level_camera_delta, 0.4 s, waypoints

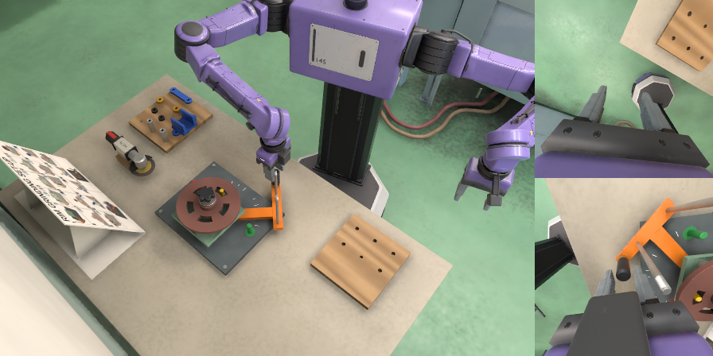R -21 1034 736, 0 100 0, -61 0 -79, 36. L 468 943 574, 0 100 0, -91 0 42, 59. Base. Camera 1965, -3 82 57, 100 4 0

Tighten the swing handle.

R501499501500380500500 L500500500 B500500500
